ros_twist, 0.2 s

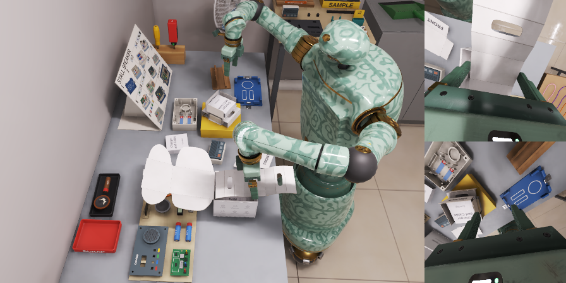R 400 -320 215, 1 0 -100, -71 -70 -1, 68. L 529 238 205, -16 6 -99, 35 94 0, 104. Base. Camera 866 814 1126, -21 -63 -75, -95 32 1

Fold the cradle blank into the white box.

right_twist: {linear: {x: 0.000, y: 0.000, z: 0.000}, angular: {x: 0.00, y: 0.00, z: 0.00}}
right_gripper: {position: 0.068}
left_twist: {linear: {x: -0.075, y: -0.169, z: -0.030}, angular: {x: 0.12, y: 0.30, z: 0.01}}
left_gripper: {position: 0.101}
cmd_vel: {linear: {x: 0.000, y: 0.000}, angular: {z: 0.00}}
